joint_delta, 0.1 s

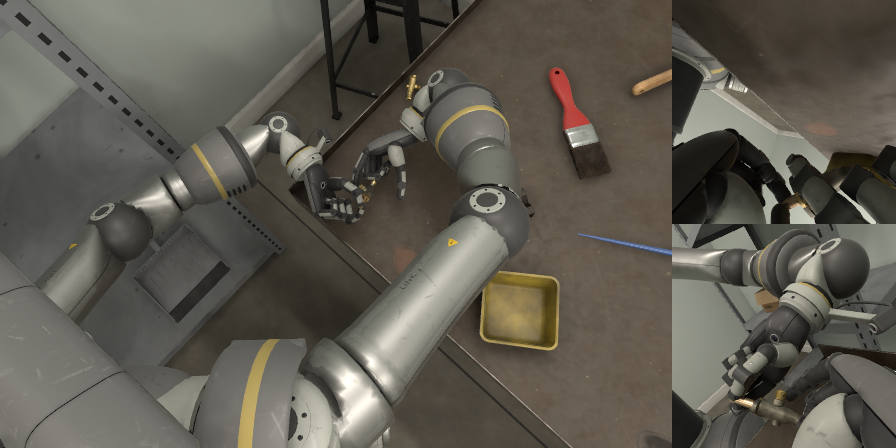R joints 97 46 -97 56 -32 104 136, 558 -262 67, -91 18 -37, 23 97 -11, 46, tips 13 -1 105, 12 79 105, 6 36 62, -8 34 55, -18 33 50. L joints 86 -5 -80 51 138 -84 132, 520 -244 90, -39 -89 22, 78 -19 60, 0, tips 9 -33 90, 16 -43 91, 5 -37 53, -8 -36 47, -19 -35 43. Torso joints 149. Camera 240 -333 875, 30 17 -94, -1 -98 -18

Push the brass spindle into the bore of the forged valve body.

R510492490504484501518493t500505500i500492501m500500500r500500500l500500500 L500500500501500500500501t509483491i504516487m500500500r500500500l500500500
